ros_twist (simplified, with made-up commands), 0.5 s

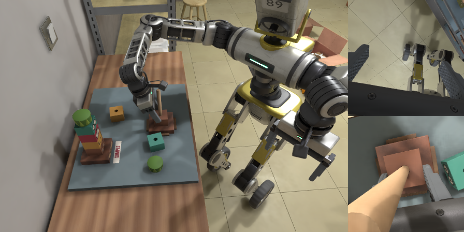R 447 -181 84, -27 21 -94, 61 79 0, 52. L 384 285 231, 0 0 -100, 0 -100 0, 110. Camera 812 348 742, -44 -53 -73, -75 66 -2

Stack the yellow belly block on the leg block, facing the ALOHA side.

right_twist: {linear: {x: 0.001, y: -0.001, z: 0.006}, angular: {x: 0.00, y: 0.00, z: 0.00}}
right_gripper: {position: 0.078}
left_twist: {linear: {x: 0.000, y: 0.000, z: 0.000}, angular: {x: 0.00, y: 0.00, z: 0.00}}
left_gripper: {position: 0.110}
